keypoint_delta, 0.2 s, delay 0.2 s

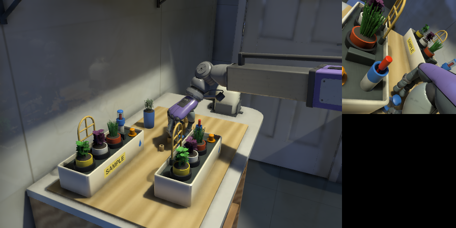R 49 466 861, 0 100 0, -81 0 -58, 30, tips 14 25 122, 23 71 123, 6 70 123, -8 32 79, -18 32 71. Camera 519, 1 41 91, 100 -3 0

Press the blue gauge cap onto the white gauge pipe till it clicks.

R500513500504500504497500498t500500500i500500500m500500500r500500500l500500501
